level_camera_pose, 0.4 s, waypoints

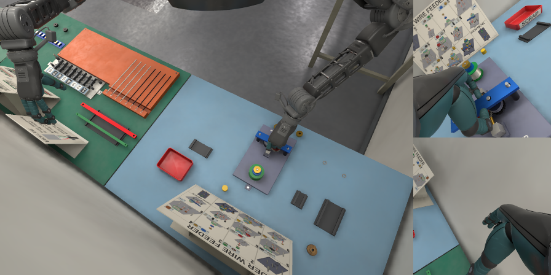R -507 563 379, 0 100 0, -6 0 -100, 96, tips 15 -12 123, 21 106 124, 4 106 125, -13 107 122. L 183 915 368, 1 100 3, 58 -3 82, 13, tips 18 -27 107, 17 -65 108, 7 -45 62, -11 -43 56. Base. Camera 974, -9 91 40, 100 10 0
R373641345500600500494500400096t500500500i500500500m500500500r500500500 L546729342501600503558497582013t500500500i500500500m500500500r500500500 B500500500

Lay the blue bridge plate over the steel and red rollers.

L546731342501600503558497582000t501484493i503516492
